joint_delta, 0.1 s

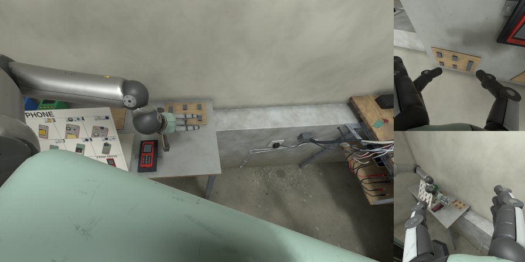R joints -21 60 61 129 -60 46 167, 400 -291 553, 42 90 -15, 91 -42 2, 126, tips 0 -75 145, 23 74 147, 0 74 147, -23 74 147. L joints 68 61 -97 133 -61 -53 82, 442 239 143, 50 1 -87, -34 92 -19, 65, tips 0 42 140, 23 -102 130, 0 -41 142, -23 -102 130. Torso joints 843. Base. Head 19 60. Camera 116 21 753, 47 16 -87, 32 -95 0

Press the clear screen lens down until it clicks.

done
